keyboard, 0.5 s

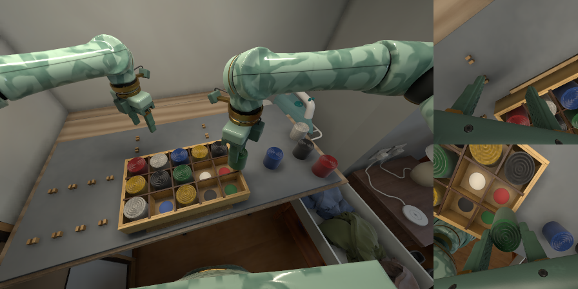R 57 342 265, 0 100 0, 49 0 87, 41. L -239 360 393, 0 100 0, 87 0 -49, 63. Base. Camera 492, 0 76 65, 100 0 0

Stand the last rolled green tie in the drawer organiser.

R> a13 r1 s40 x6
